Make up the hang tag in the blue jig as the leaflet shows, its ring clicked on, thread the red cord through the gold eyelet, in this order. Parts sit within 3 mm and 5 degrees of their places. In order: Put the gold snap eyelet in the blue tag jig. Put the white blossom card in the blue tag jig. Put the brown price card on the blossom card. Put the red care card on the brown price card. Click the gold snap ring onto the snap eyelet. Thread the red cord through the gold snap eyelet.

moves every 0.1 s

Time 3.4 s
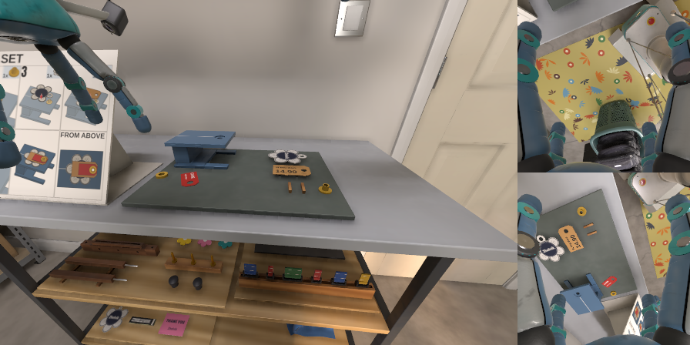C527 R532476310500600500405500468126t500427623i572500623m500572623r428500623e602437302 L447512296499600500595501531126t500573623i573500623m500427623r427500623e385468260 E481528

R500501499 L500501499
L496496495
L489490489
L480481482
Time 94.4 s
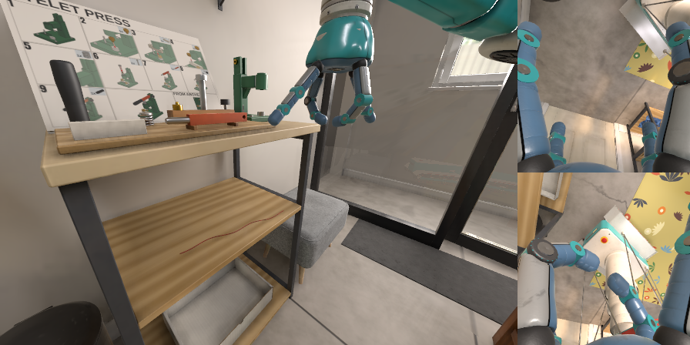C521 R526508321502600500542499409016t500485611i592500612m500514611r404500608e599473320 L411483251499600498591502542126t500573623i573500623m500427623r427500623e365455204 E475520

R501520499e481528511 L504519500e496532507
R502521499e482529511 L504519500e496533507
R502521499e482530511 L503519499e496534507
R502522499e482531511 L503521499e496534506
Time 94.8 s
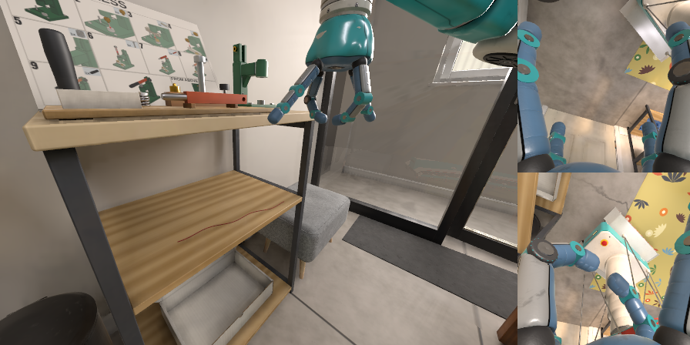C521 R526508321502600499542499409016t500485611i592500612m500514611r404500608e598474322 L411483251499600498591502542126t500573623i573500623m500427623r427500623e364456206 E475520

R502520499e482529511 L504519500e496533506
R502523499e482531511 L504521500500500499500e496534507
R502522500e482530511 L503521500e496534507
R501520500e483528511 L503519499e496532507
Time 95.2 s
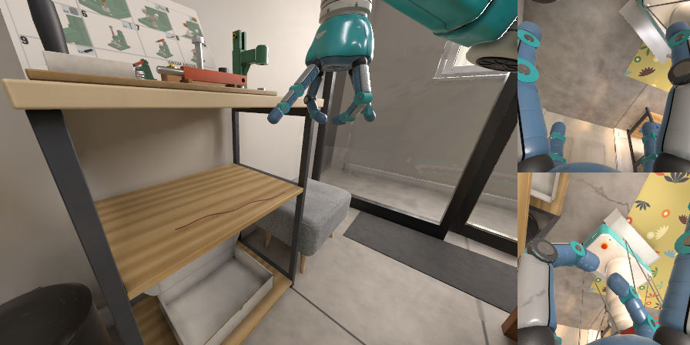C521 R526508322502600499542499409016t500485611i592500612m500514611r404500608e598475323 L411483251500600498591501542126t500573623i573500623m500427623r427500623e363457208 E475520

R502518499e483526511 L504516499e496530507
R502520499e483529511 L504519499e496532507
R501520499e483529511 L503518500e496532507
R501517499e483526511 L503516500e496529506
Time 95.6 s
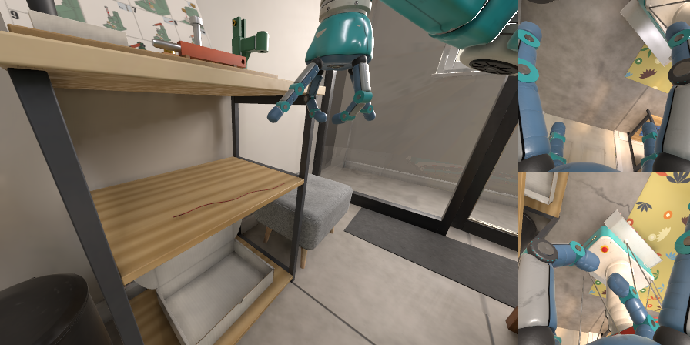C521 R525508322502600499542499409016t500485611i592500612m500514611r404500608e597475325 L411482251499600498591501542126t500573623i573500623m500427623r427500623e362458210 E475520

R502518499e484527511 L504517499e496530506
R502520499e484529511 L504519499e496532507
R502519499e484528511 L504517499e496531507
R502518499e484528511 L504516499e496530506
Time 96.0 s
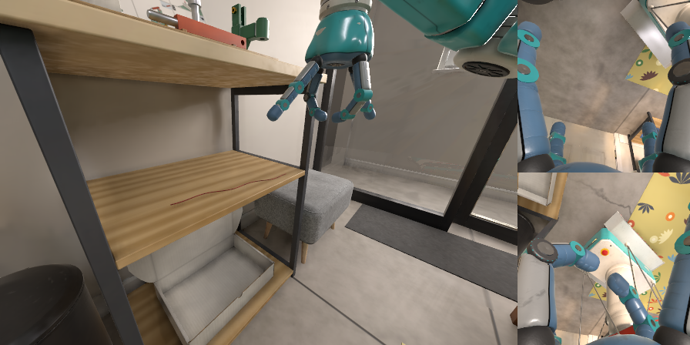C521 R525507321502600500542499409016t500485611i592500612m500514611r404500608e596476327 L411482251499600498591501542126t500573623i573500623m500427623r427500623e361458212 E475520

R502518499e484527511 L503516500e496529505
R501518499500500501500e484528511 L503517500e496529504
R501516499e484527511 L504515499e496528504
R502513499e484525511 L504512498501501500500e496526505
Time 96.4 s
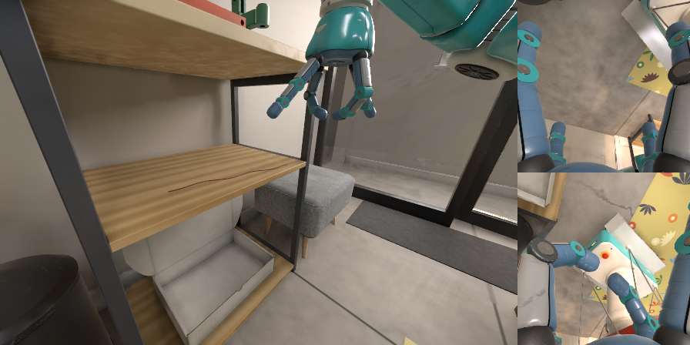C521 R525506321502600500542499409016t500485611i592500612m500514611r404500608e595477329 L411481251499600498591501542126t500573623i573500623m500427623r427500623e360458215 E475520

R502509499e484521511 L504508499e497523504
R502506499e484516509 L504504499e497518503
R502502499501500501500e486511507
hold
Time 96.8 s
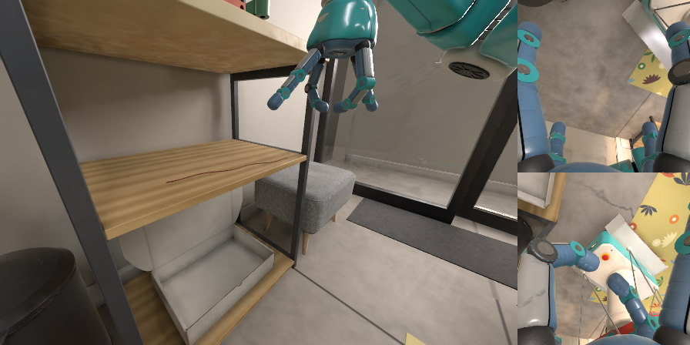C521 R525504321501600501542500409016t500485611i592500612m500514611r404500608e594476331 L411479251499600499591501542126t500573623i573500623m500427623r427500623e359457216 E475520

L503500500500500500500
hold
hold
E500515
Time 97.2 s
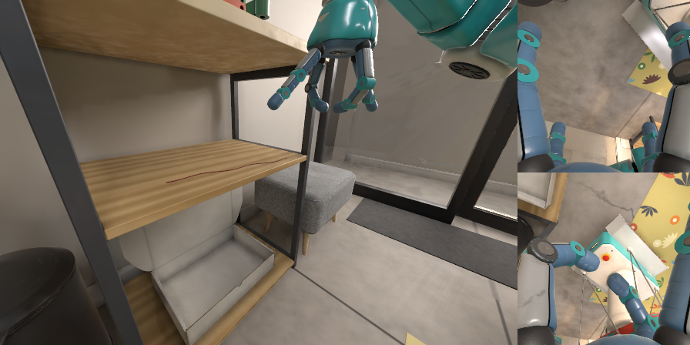C521 R525504321501600501542500409016t500485611i592500612m500514611r404500608e594476331 L411479251499600499591501542126t500573623i573500623m500427623r427500623e359457216 E475520

hold
hold
hold
hold
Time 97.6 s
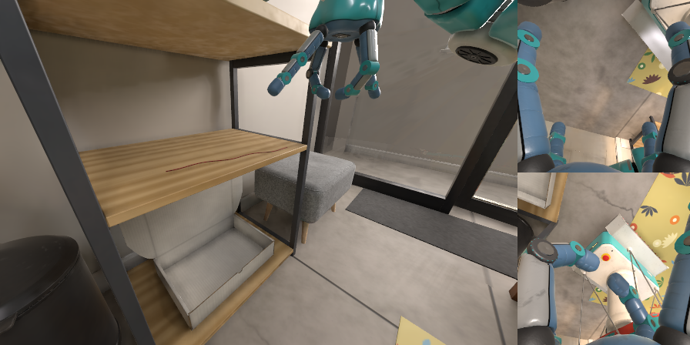C524 R525503322501600501542500409016t500485611i592500612m500514611r404500608e594475331 L411478251499600499591501542126t500573623i573500623m500427623r427500623e359456216 E475523

hold
R493508501504501502500e484504507
R484517504509501505500e481503508
R475526507513501507500e478506510
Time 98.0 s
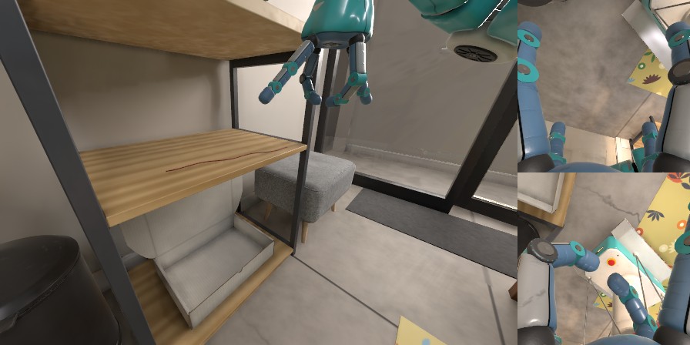C524 R521506323498600507542507409016t500485611i592500612m500514611r404500608e593474331 L411478251499600499591501542126t500573623i573500623m500427623r427500623e359456216 E475523

R468533510516502508500e469516512
R465535510519502509500 L504499499
R464536510519502510500
R463533514517502509500
